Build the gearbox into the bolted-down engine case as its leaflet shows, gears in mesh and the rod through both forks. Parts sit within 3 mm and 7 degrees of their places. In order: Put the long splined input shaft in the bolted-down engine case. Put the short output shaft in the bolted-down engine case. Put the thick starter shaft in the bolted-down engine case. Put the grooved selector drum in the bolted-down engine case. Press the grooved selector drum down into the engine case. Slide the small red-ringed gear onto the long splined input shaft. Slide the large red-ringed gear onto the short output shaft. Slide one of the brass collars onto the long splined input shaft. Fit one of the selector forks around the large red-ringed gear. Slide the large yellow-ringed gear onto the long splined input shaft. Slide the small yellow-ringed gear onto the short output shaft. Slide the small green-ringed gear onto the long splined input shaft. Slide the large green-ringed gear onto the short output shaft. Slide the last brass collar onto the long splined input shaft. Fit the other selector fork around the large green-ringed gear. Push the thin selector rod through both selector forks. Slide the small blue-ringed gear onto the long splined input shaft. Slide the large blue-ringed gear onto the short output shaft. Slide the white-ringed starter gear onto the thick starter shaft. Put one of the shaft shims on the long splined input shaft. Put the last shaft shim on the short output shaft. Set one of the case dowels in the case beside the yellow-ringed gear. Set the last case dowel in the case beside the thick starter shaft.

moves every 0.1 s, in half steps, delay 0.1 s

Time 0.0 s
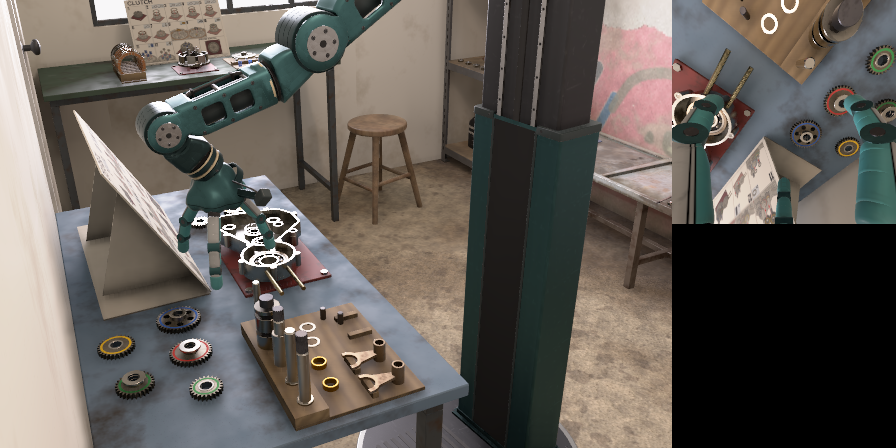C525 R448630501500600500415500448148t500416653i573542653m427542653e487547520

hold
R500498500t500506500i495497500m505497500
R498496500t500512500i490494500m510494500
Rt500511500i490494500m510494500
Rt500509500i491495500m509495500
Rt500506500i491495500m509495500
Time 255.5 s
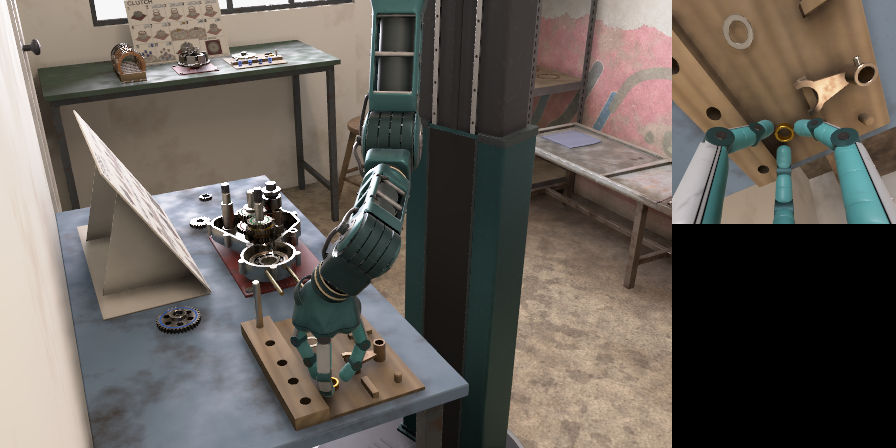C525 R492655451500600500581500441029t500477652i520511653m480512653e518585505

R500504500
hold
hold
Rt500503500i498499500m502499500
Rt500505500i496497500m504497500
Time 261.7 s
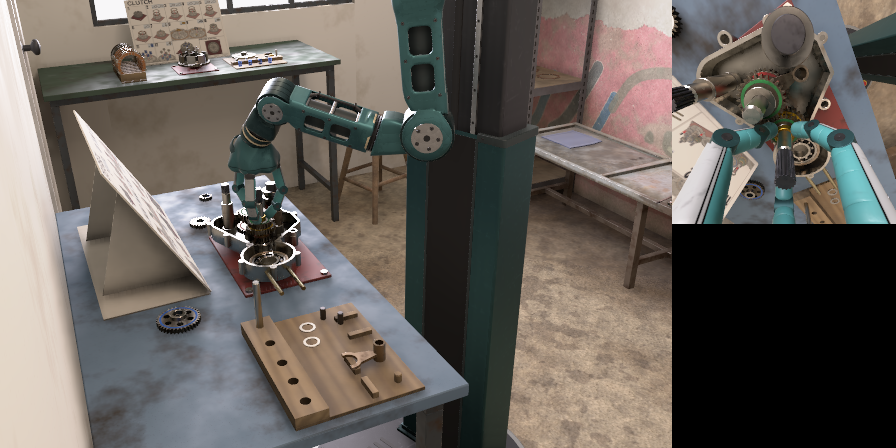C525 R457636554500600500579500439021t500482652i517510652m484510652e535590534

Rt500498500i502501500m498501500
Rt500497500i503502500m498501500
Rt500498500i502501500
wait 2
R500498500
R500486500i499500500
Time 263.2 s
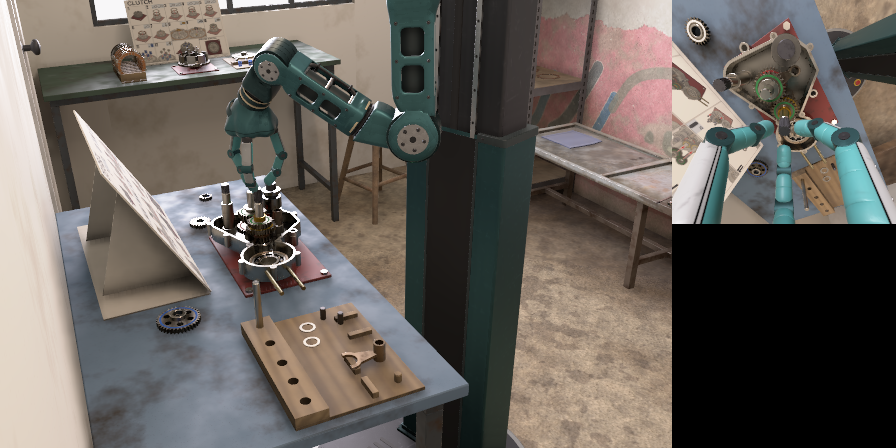C525 R457618554500600500579500439029t500478652i520511652m481511652e529591535

R500518500
R500516500
hold
hold
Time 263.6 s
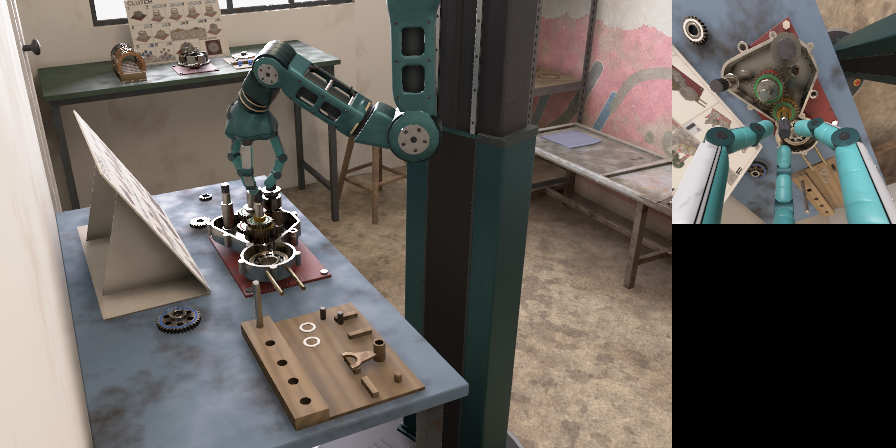C525 R457620554500600500579500439029t500478652i520511652m480511652e530591535

hold
Rt500497501i503501501m497502501
Rt500482505i515509505m484509505
Rt500460505i534520505m466520505
Rt500452501i542524501m455526500
Rt500459495i538522495m462522495
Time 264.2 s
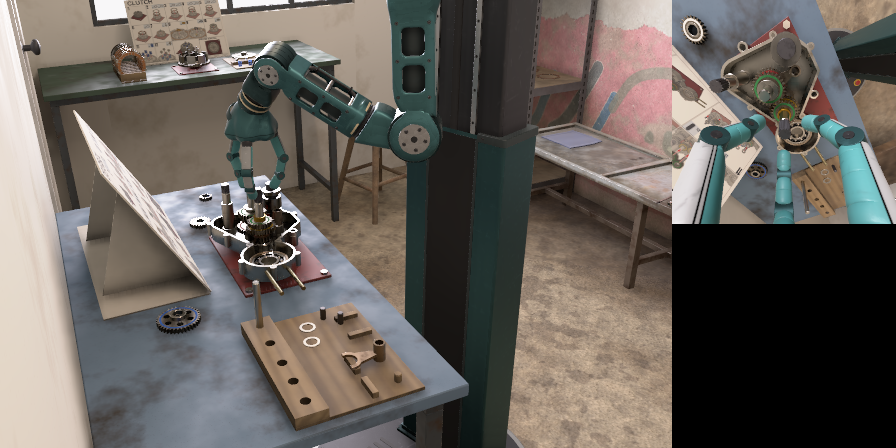C525 R457620554500600500579500439065t500458657i535520657m465520657e530591535

Rt500476494
hold
Rt500496499
hold
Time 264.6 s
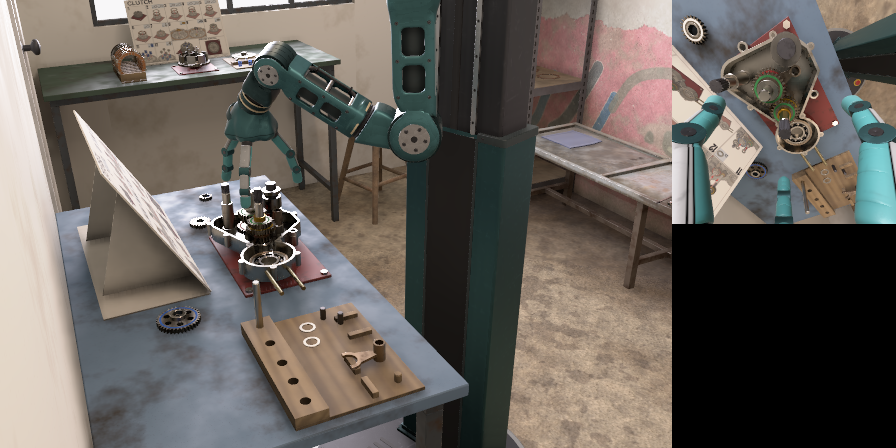C525 R457620554500600500579500439148t500417652i572541653m428542653e530591535

hold
hold
R504490487500498500500t500509500i495497500m505497500
R509482472500496500500t500513500i490494500m509495500
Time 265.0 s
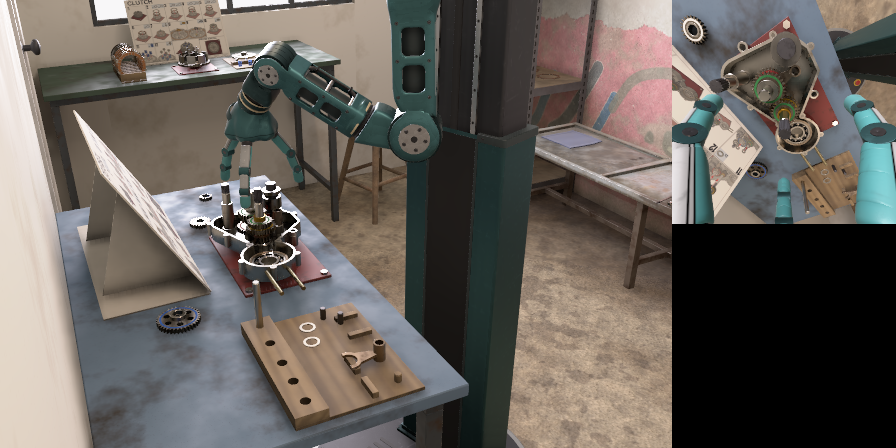C525 R457620554500600500579500439148t500415652i573542652m427542653e530591535

R519488441500490500500t500512500i490494500m510494500
R529502415500486500500t500508500i491495500m509495500
R536512400500482500500t500505500i490494500m509495500
R539516395500482500500t500504500i490494500m509495500
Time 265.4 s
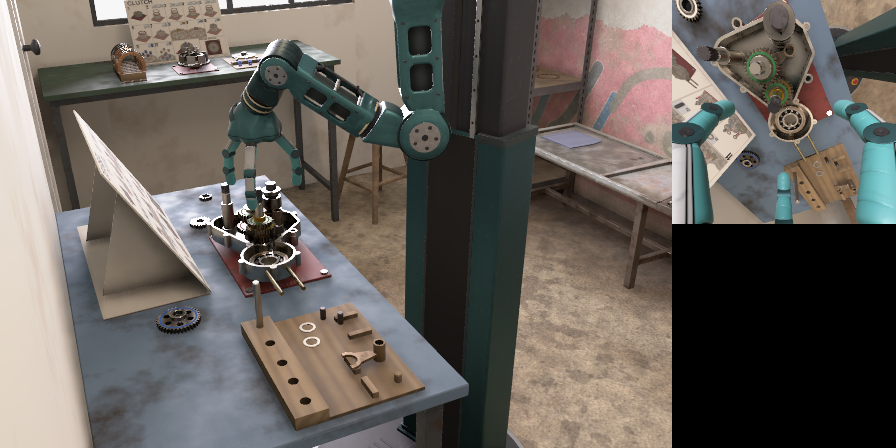C525 R460618543500600500583500444125t500430653i561535653m438536653e534590537

R541516393500482498500t500505500i490494500m509495500
R541518393498482498500t500507500i490494500m509495500
R545518394498480498500t500508500i490494500m510494500
R550518397498480498500t500508500i490494500m510494500
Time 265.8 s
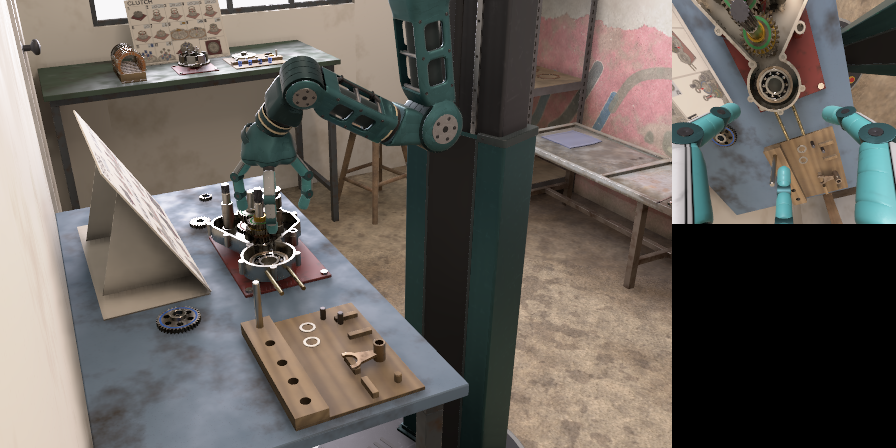C525 R468621524500600501589501454105t500435653i550529653m448530653e537589544

R556516400498482498500t500508500i490494496m510494499
R561516403498482498500t500508499i490494490m510494493
R565518404498482498500t500508500i490494487m510494489
R570518407498482498500t500510498i490494488m511494486
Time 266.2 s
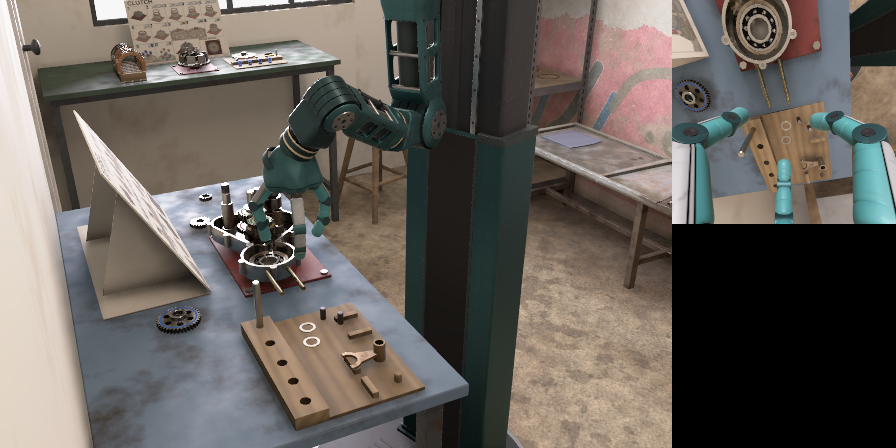C525 R480625501499600501595501468075t500447653i535520648m462522651e531590547

R575518410500482498500t500512493i490494493m510494490
R577520414500482498500t500512489i491495497m509495495
R578526418499482496500t500512487m508496498
R575532421497484496500t500511491
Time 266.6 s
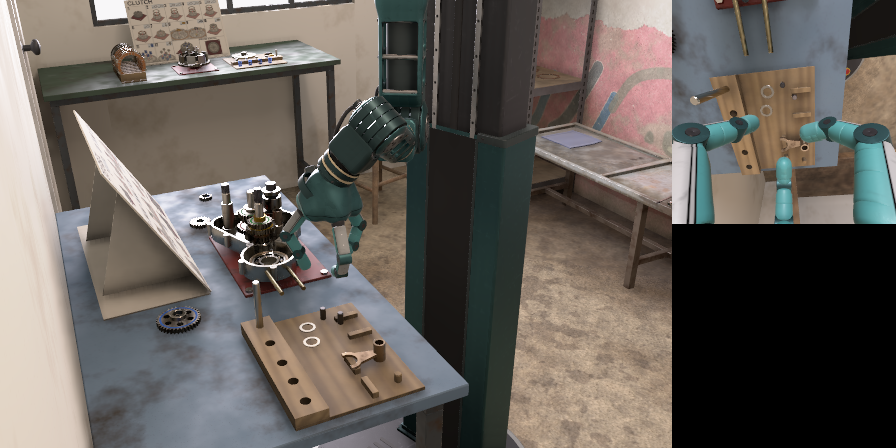C525 R493628485499600501598502479049t500460648i524514637m474515637e524591541

R565544433498486498500t500508495
R551552446500488498500t500506499
R531548468t500505500
R515538483t500494502i498499499m502499499
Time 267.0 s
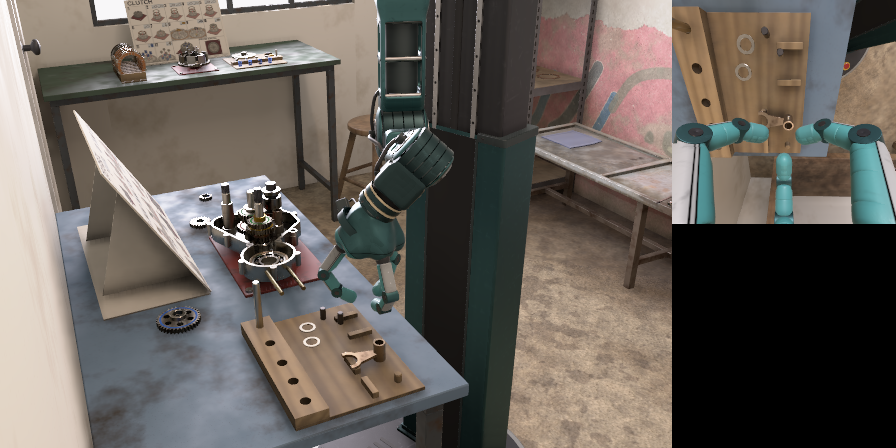C525 R508637469499600501600501491032t500473637i520512637m480511636e524591532

R505524495498498498500t500502500i499500500m500500501
R502514498t500503499m500500501
Rm499500500
hold
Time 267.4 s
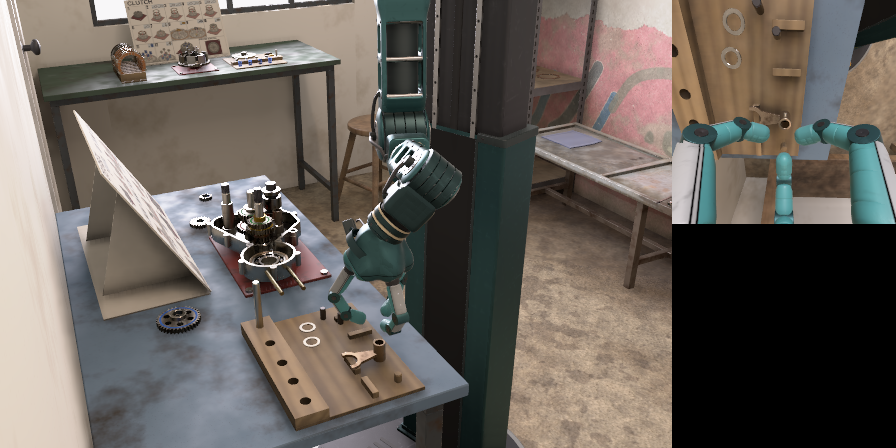C525 R510643467500600500600500493031t500473638i519511636m481511636e524591531

hold
R500514502
R499530504
R499542504
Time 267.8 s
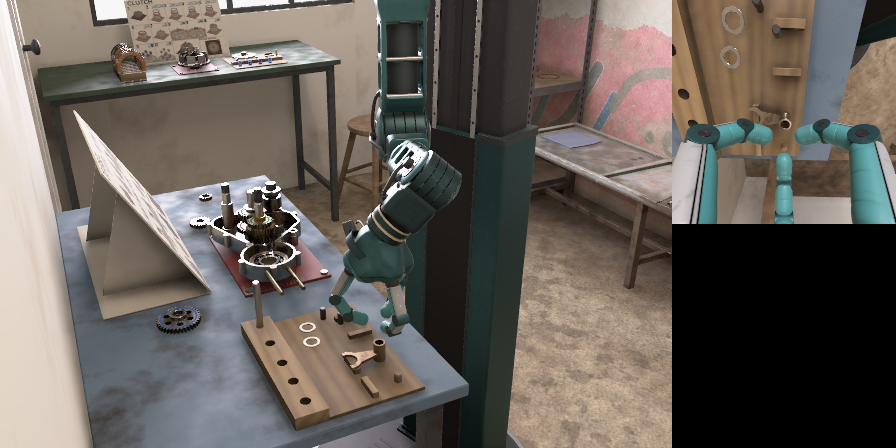C525 R510644467500600500600500493029t500477637i519511637m480511636e524591531

R500544502
R500538500
R500526500
R500512500
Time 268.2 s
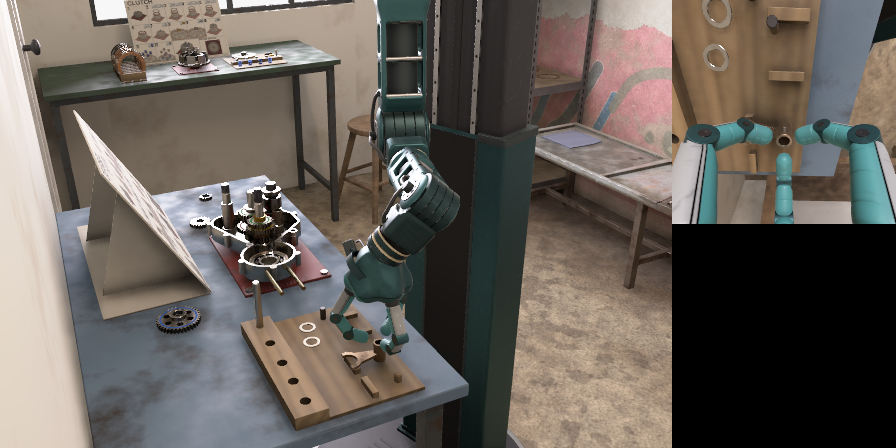C525 R510653468500600500600500493029t500477637i519511637m480511636e524591532

R500504500
hold
R500500500
Rt500502500i498499500m502499500
Rt500505500i496497500m504498500
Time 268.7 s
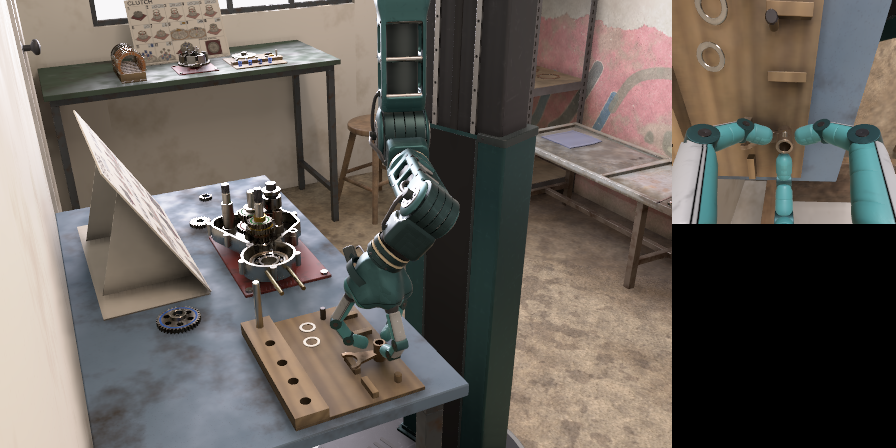C525 R510654468500600500600500493029t500477637i519511637m480511636e524591532

hold
Rt500504500i496497500m504498500
Rt500504500i496497500m504498500
Rt500504500i496497500m504498500
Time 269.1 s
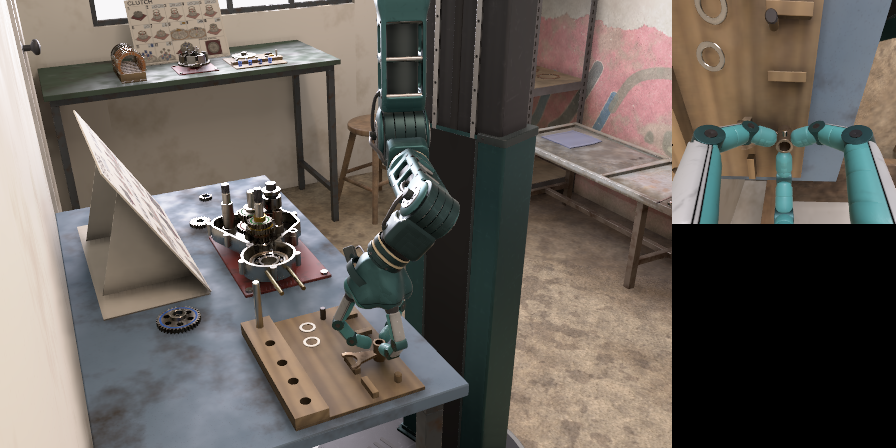C525 R510654468500600500600500493019t500482637i515508637m484509636e524591532

Rt500504500i500500499m499500500
Rt500501499i497498498m503498498
Rt500503497i493496495m507496495
Rt500505494i489494492m511494492
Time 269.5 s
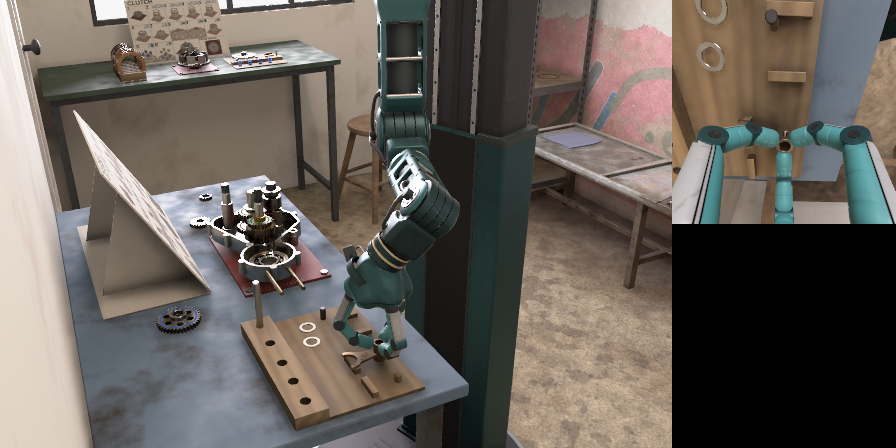C525 R510654468500600500600500493016t500485637i514508637m485509637e524591532

R500496500t500506495i489494492
R500482500
R500464500
R500446500
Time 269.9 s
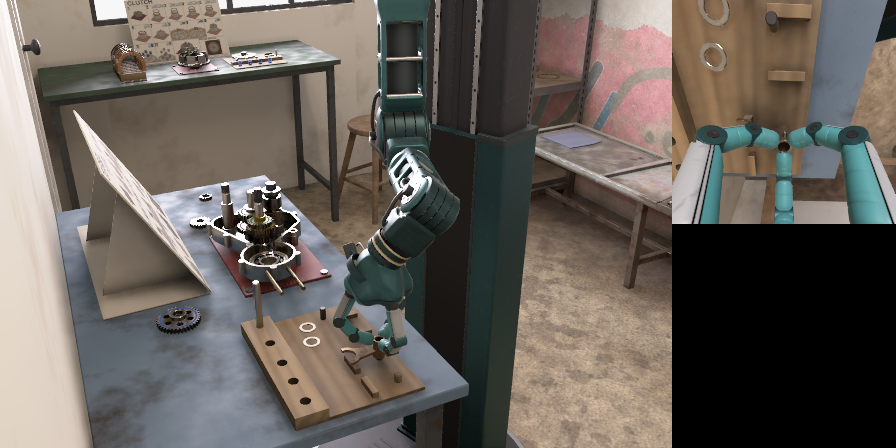C525 R510653468500600500600500493014t500485635i513507636m486508636e524591532

R500438500
R500452500
R500476500
R500502500
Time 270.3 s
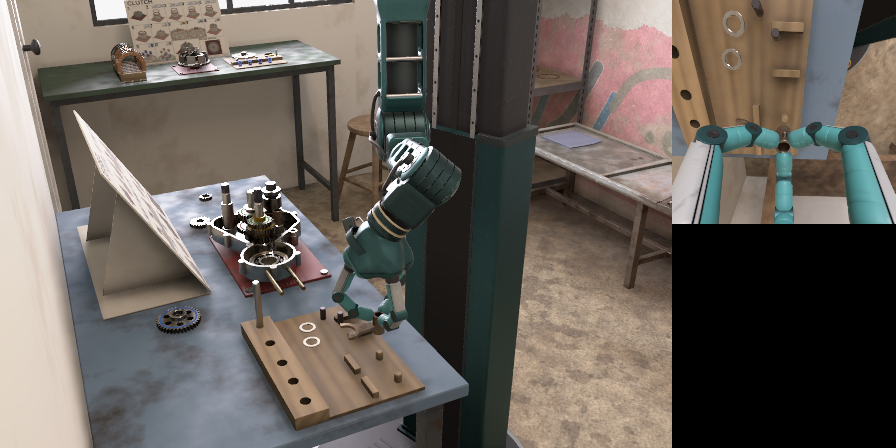C525 R510642468500600500600500493014t500485635i513507636m486508636e524591532

R500516500
R500516500
hold
hold
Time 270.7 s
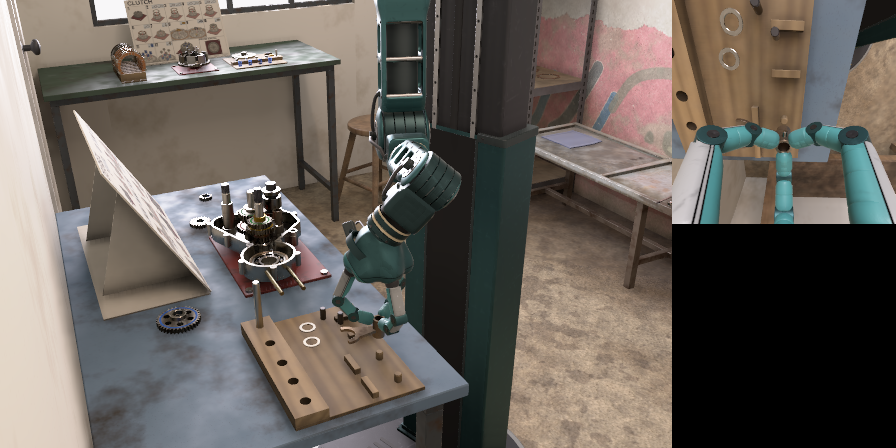C525 R510644468500600500600500493014t500485635i513507636m486508636e524591532

hold
B498500504
B492500517
B483499536
B475499553
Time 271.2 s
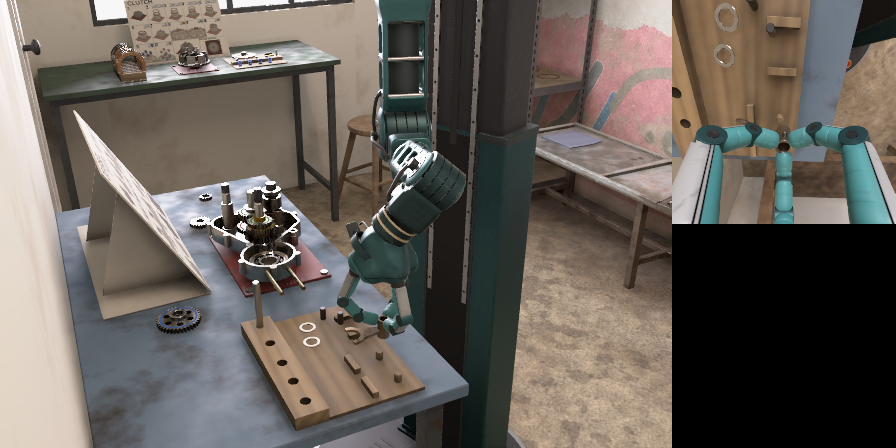C525 R514644468500600500600500495014t500485635i513507636m486508636e525591532

B470498563
R507498503 B469498566
R502498502 B471498562
B476499549
